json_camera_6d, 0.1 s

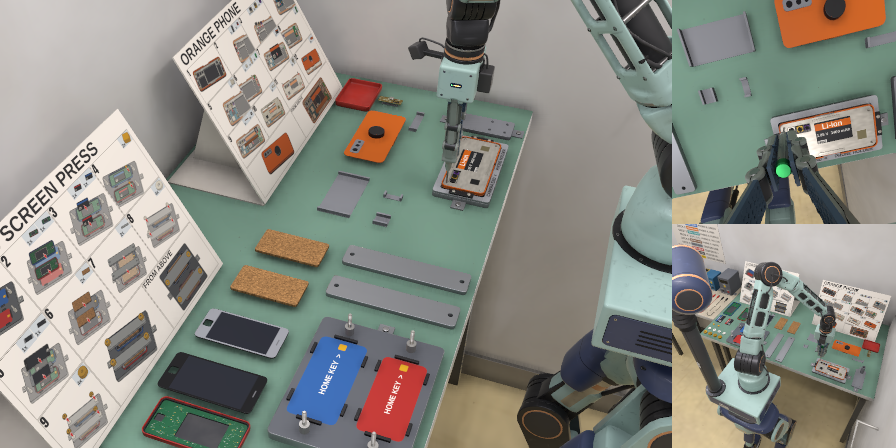R 201 -132 1459, -2 76 65, 30 -61 73, 11. Base. Camera 933, 2 -76 -64
{"arm": {"position": [0.201, -0.132, 1.459], "rotation": [-0.955, -0.205, 0.215, 0.297, -0.612, 0.733], "gripper": 0.011}, "base": [0.000, 0.000, 0.000]}

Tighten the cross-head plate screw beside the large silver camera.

{"arm": {"position": [0.201, -0.134, 1.457], "rotation": [-0.958, -0.197, 0.207, 0.285, -0.615, 0.735], "gripper": 0.000}, "base": [0.000, 0.000, 0.000]}
